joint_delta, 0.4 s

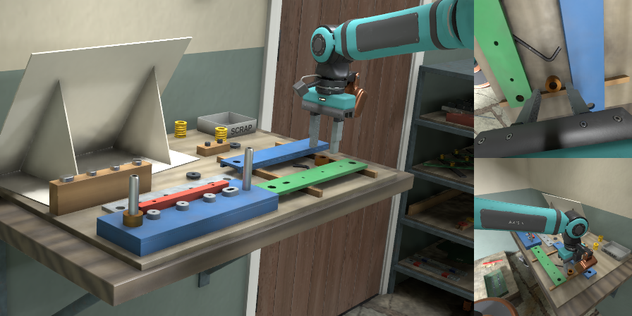R joints -8 -2 108 0 75 73, 619 76 59, 0 0 -100, 91 41 0, 46. Base. Camera -734 896 493, 87 -39 -29, -39 -92 7

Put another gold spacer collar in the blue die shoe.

R499501500499498502500 B500500500
